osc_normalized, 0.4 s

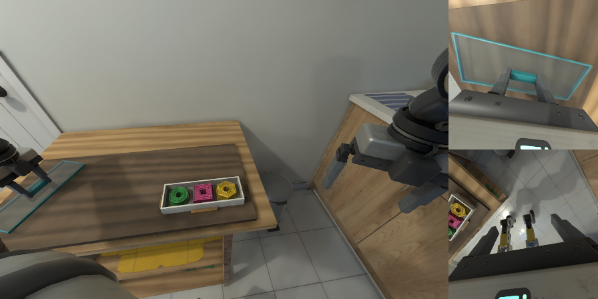R 378 -129 1039, 0 0 -100, 0 -100 0, 110. L 172 710 856, 0 0 -100, 97 23 0, 49. Base. Camera 117 34 1292, 69 30 -66, 40 -92 0

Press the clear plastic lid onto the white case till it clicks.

[0.000, 0.000, 0.000, 0.000, 0.000, 0.000, -1.00, 0.118, -0.295, 0.202, 0.001, -0.001, -0.192, 0.31, 0.000, 0.000, 0.000]
